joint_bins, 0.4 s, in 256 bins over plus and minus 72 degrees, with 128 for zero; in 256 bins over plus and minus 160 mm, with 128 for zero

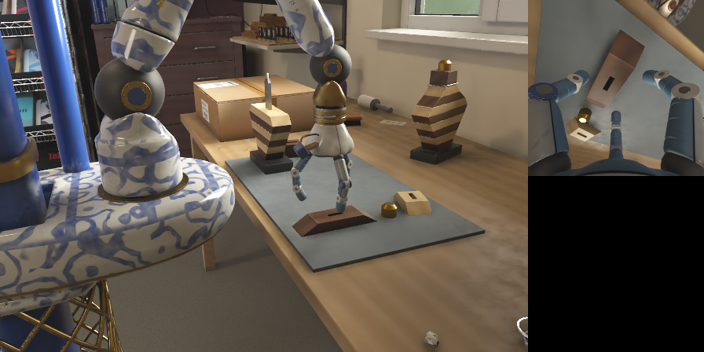R joints -7 25 -17 129 15 28 -111, 405 -49 70, -1 0 -100, 1 100 0, 86, tips 0 -51 147, 44 25 147, -44 25 147. Torso joints 492. Base. Camera 28 -791 431, 29 89 -36, 94 -33 -4

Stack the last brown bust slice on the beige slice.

131 134 132 128 131 122 126 154 128 128 128 128 128 128 128 128 128 128 128 128 128
